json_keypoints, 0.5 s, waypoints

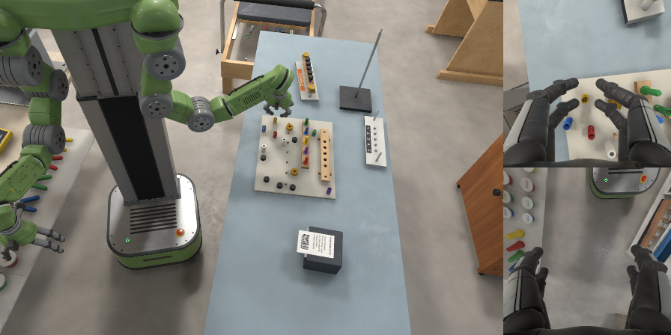R 422 -263 62, 0 0 -100, 0 100 0, 126, tips 18 -74 147, 18 74 147, -18 74 147, -18 -74 147. L -33 603 75, -31 14 -94, 41 91 0, 25, tips 18 20 146, 18 -21 147, -18 -20 147, -18 20 146. Base. Camera 968 256 1143, -56 14 -82, 18 98 5
{"right": {"points": [422.1, -263.0, 182.4, 422.0, -336.1, 62.4, 422.1, -190.0, 62.4], "thumb": [18.4, -73.9, 146.7], "index": [18.4, 73.7, 146.7], "middle": [-18.4, 73.7, 146.7], "ring": [-18.4, -73.7, 146.7]}, "left": {"points": [4.5, 587.0, 187.4, -23.9, 623.8, 74.6, -42.1, 582.9, 74.7], "thumb": [18.4, 20.0, 146.4], "index": [18.4, -20.7, 147.0], "middle": [-18.4, -20.3, 146.6], "ring": [-18.4, 20.4, 146.3]}, "base": [0.0, 0.0, 0.000]}

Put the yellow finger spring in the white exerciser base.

{"right": {"points": [422.2, -263.2, 182.4, 422.1, -336.1, 62.3, 422.2, -190.0, 62.4], "index": [18.4, 73.6, 146.7], "middle": [-18.4, 73.6, 146.7], "ring": [-18.4, -73.6, 146.7]}, "left": {"points": [4.5, 582.1, 159.0, -24.4, 619.5, 46.5, -42.4, 578.8, 46.4], "thumb": [18.4, 20.6, 146.5], "index": [18.4, -21.1, 147.0], "middle": [-18.4, -20.2, 146.7], "ring": [-18.4, 20.4, 146.4]}, "base": [0.1, -0.2, 0.000]}
